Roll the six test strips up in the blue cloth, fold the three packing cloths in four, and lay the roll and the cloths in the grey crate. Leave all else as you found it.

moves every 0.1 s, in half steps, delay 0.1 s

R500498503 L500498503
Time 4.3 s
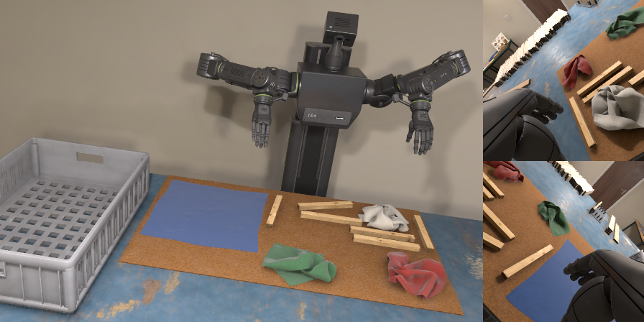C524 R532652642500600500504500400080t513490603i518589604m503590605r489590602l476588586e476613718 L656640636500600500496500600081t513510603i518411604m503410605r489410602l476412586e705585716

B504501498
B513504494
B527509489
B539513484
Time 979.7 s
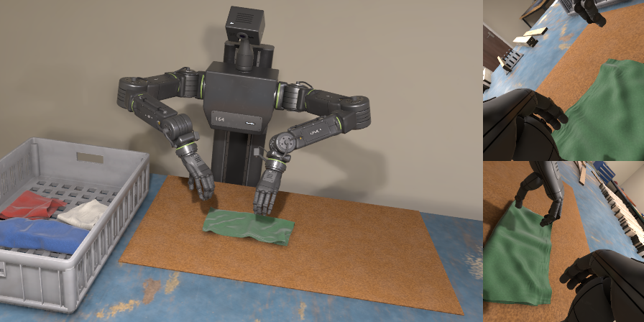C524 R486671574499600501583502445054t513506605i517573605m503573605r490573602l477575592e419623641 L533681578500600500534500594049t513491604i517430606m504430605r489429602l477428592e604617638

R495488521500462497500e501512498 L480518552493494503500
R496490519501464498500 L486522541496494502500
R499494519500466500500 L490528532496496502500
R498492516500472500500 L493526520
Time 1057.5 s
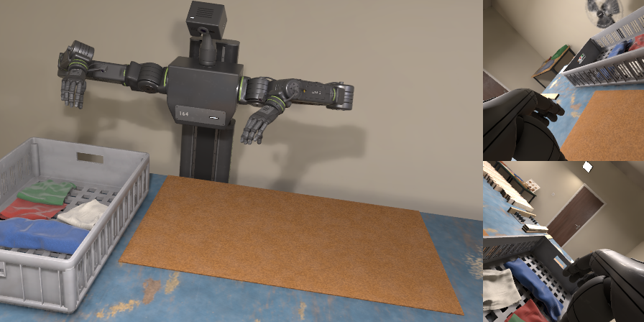C524 R383629615506592461514461409079t513493604i518585605m504586605r490585602l477584588e343628713 L522636599483595475553530580080t513507604i518414605m503414605r489414602l477417589e597618677

R503496527497498500500 L534498507501490498500
R503498520 L525500506
L513498502498496499500
R501498506 L506500502
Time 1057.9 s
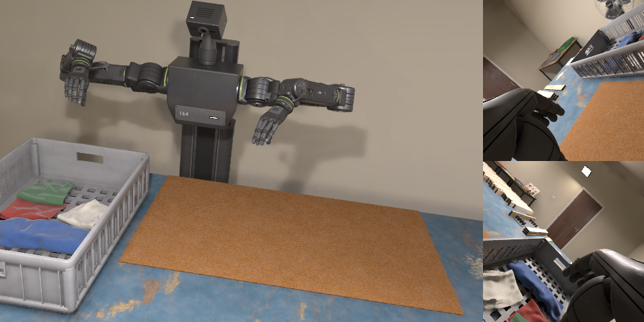C524 R383628620506591460515459410079t513493604i518585605m504586605r490585602l477584588e344632717 L529636600485596475548529583080t513507604i518414605m503414605r489414602l477417589e599620681

hold
L500500503500500500500
hold
hold
hold
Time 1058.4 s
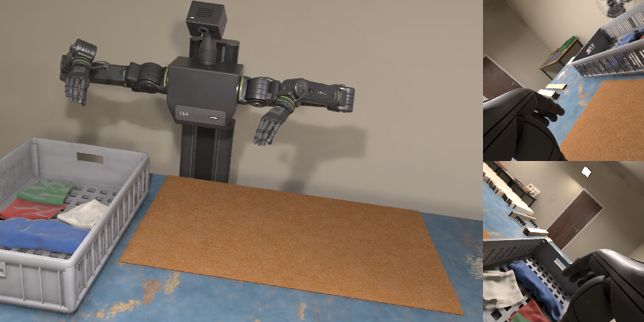C524 R383628620506591460515459410079t513493604i518585605m504586605r490585602l477584588e344632717 L530637600485596474547529583080t513507604i518414605m503414605r489414602l477417589e599621682

R499500502 L499498502
R498500503
hold
hold
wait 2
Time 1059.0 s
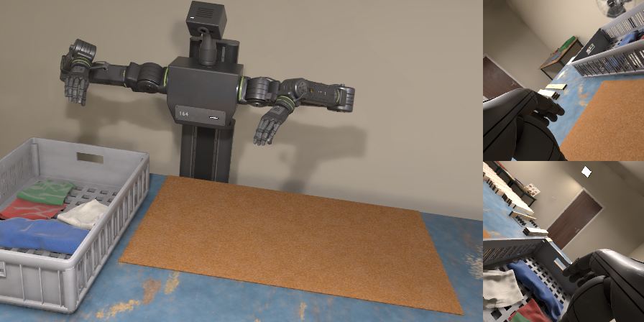C524 R383628620506591460515459410079t513493604i518585605m504586605r490585602l477584588e344632717 L530636600486596474547529583080t513507604i518414605m503414605r489414602l477417589e599621682

hold
hold
hold
hold
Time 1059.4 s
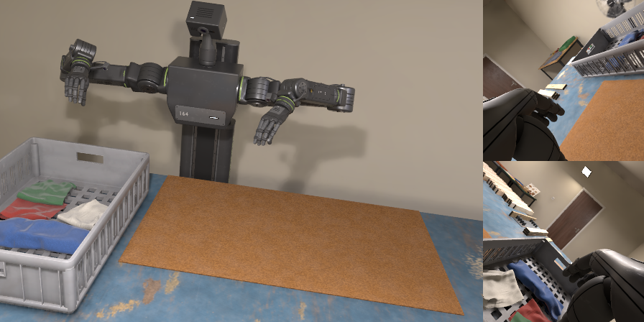C524 R383628620506591460515459410079t513493604i518585605m504586605r490585602l477584588e344632717 L530636600486596474547529583080t513507604i518414605m503414605r489414602l477417589e599621682

hold
hold
hold
hold
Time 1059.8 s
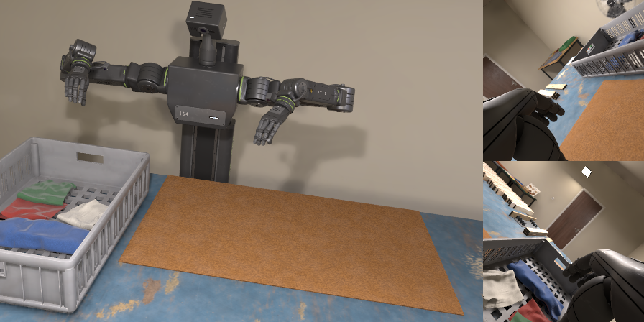C524 R383628620506591460515459410079t513493604i518585605m504586605r490585602l477584588e344632717 L530636600486596474547529583080t513507604i518414605m503414605r489414602l477417589e599621682

done
